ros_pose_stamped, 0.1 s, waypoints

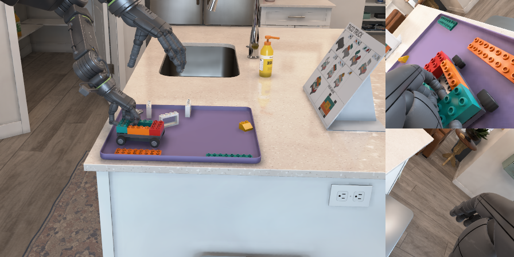R 575 -82 339, 0 0 -100, 100 0 0, 81, tips 13 -10 103, 18 89 104, 3 90 105, -11 90 102, -24 88 86. L 394 270 44, 1 1 -100, -100 -3 -1, 17, tips 14 -19 90, 14 -59 91, 6 -38 53, -9 -36 47, -18 -35 43. Base. Camera 778 -954 588, -14 91 -40, 99 15 1
right_pose: {position: {x: 0.5745, y: -0.0825, z: 0.3393}, orientation: {x: -0.707, y: -0.707, z: 0.001, w: 0.000}}
right_gripper: {position: 0.0806}
right_thumb: {thumb_x: 0.0126, thumb_y: -0.0104, thumb_z: 0.1033}
right_index: {index_x: 0.0177, index_y: 0.0890, index_z: 0.1043}
right_middle: {middle_x: 0.0033, middle_y: 0.0896, middle_z: 0.1053}
right_ring: {ring_x: -0.0105, ring_y: 0.0899, ring_z: 0.1022}
right_little: {little_x: -0.0237, little_y: 0.0878, little_z: 0.0858}
left_pose: {position: {x: 0.3944, y: 0.2702, z: 0.0439}, orientation: {x: -0.717, y: 0.697, z: 0.001, w: 0.006}}
left_gripper: {position: 0.0167}
left_thumb: {thumb_x: 0.0137, thumb_y: -0.0189, thumb_z: 0.0905}
left_index: {index_x: 0.0141, index_y: -0.0585, index_z: 0.0913}
left_middle: {middle_x: 0.0057, middle_y: -0.0380, middle_z: 0.0534}
left_ring: {ring_x: -0.0087, ring_y: -0.0362, ring_z: 0.0475}
left_little: {little_x: -0.0184, little_y: -0.0353, little_z: 0.0431}
base: {forward: 0.0000, left: 0.0000, turn_left: 0.000}

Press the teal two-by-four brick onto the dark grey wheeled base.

right_pose: {position: {x: 0.5753, y: -0.0822, z: 0.3390}, orientation: {x: -0.707, y: -0.707, z: 0.001, w: 0.000}}
left_pose: {position: {x: 0.3930, y: 0.2708, z: 0.0337}, orientation: {x: -0.720, y: 0.694, z: 0.001, w: 0.004}}
left_gripper: {position: 0.0018}
left_thumb: {thumb_x: 0.0169, thumb_y: -0.0419, thumb_z: 0.0806}
left_index: {index_x: 0.0188, index_y: -0.0363, index_z: 0.0795}
left_middle: {middle_x: 0.0057, middle_y: -0.0381, middle_z: 0.0536}
left_ring: {ring_x: -0.0080, ring_y: -0.0347, ring_z: 0.0481}
left_little: {little_x: -0.0178, little_y: -0.0341, little_z: 0.0442}
base: {forward: 0.0001, left: 0.0007, turn_left: 0.000}
